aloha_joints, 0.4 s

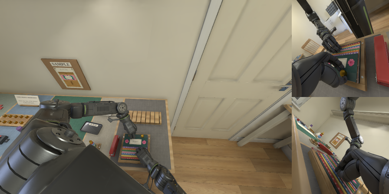R joints 11 9 -75 78 -23 7 36, 271 205 39, 17 63 -76, 20 73 65, 0, tips 8 35 101, 17 37 103, 4 42 106, -10 42 102, -23 40 92. L joints 22 64 -57 90 104 -62 -104, 336 304 51, 0 0 -100, 31 95 0, 21, tips 12 -23 104, 19 -57 105, 5 -57 105, -8 -34 55, -18 -33 50. Torso joints 867. Base. Head 33 46. Camera 120 45 738, 58 38 -72, 54 -84 0
[0.384, 1.109, -1.003, 1.568, 1.815, -1.086, -1.815, 0.27, 0.012, -0.023, 0.104, 0.019, -0.057, 0.105, 0.005, -0.057, 0.105, -0.008, -0.034, 0.055, -0.018, -0.033, 0.050, 0.191, 0.160, -1.308, 1.356, -0.410, 0.116, 0.627, 0.00, 0.008, 0.035, 0.101, 0.017, 0.037, 0.103, 0.004, 0.042, 0.106, -0.010, 0.042, 0.102, -0.023, 0.040, 0.092, 0.867, 0.000, 0.000, 0.000, 0.572, 0.802]

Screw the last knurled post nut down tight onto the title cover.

[0.205, 1.299, -1.048, 1.807, 1.701, -0.356, -0.998, 0.28, 0.012, -0.022, 0.104, 0.019, -0.057, 0.105, 0.005, -0.057, 0.105, -0.008, -0.034, 0.055, -0.018, -0.033, 0.050, 0.193, 0.157, -1.308, 1.348, -0.408, 0.119, 0.628, 0.00, 0.009, 0.033, 0.101, 0.017, 0.036, 0.103, 0.004, 0.039, 0.104, -0.010, 0.042, 0.102, -0.023, 0.040, 0.091, 0.867, 0.000, 0.000, 0.000, 0.572, 0.802]
